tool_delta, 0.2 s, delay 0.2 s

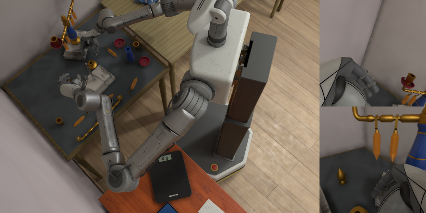R -493 1630 990, -7 82 -57, -99 0 13, 29, tips 13 20 134, 16 82 136, 7 47 80, -11 44 72. L -487 1374 716, -3 59 80, 100 0 3, 30, tips 15 -28 134, 25 -73 135, 6 -74 136, -11 -74 131. Base. Camera 1702, -6 92 38, 100 7 0

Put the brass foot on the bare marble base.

R501499543500500500498t501502500i500498500m500500500r501500500 L500500500500500500501t500500500i500500500r500500500
